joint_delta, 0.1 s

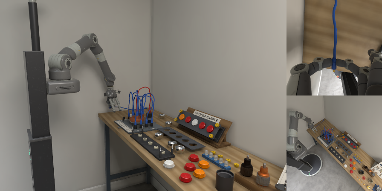R joints -40 59 -7 91 0 32 107, 552 337 61, 5 0 -100, 8 -100 0, 8, tips 0 -17 156, 30 107 170, 0 14 158, -30 108 170. Torso joints 977. Base. Camera -228 -1531 558, 51 84 -18, 86 -51 1

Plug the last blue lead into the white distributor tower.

R429422426637517363573492t500517490i500492505m500472482r500492505 B500500500
